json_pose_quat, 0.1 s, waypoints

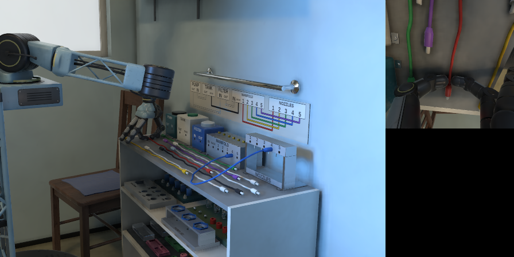R 635 133 3, -1 0 -100, -100 -4 1, 5, tips 0 -15 158, 30 125 157, 0 13 160, -30 125 157. Camera -273 -1701 491, 52 83 -21, 85 -53 0
{"arm": {"position": [0.635, 0.133, 0.003], "rotation": [0.005, 0.720, -0.694, -0.004], "gripper": 0.005, "thumb": [0.000, -0.015, 0.158], "index": [0.030, 0.125, 0.157], "middle": [0.000, 0.013, 0.160], "ring": [-0.030, 0.125, 0.157]}}

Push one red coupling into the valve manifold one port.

{"arm": {"gripper": 0.000, "thumb": [0.000, -0.012, 0.158], "index": [0.030, 0.124, 0.157], "middle": [0.000, 0.008, 0.160], "ring": [-0.030, 0.124, 0.157]}}
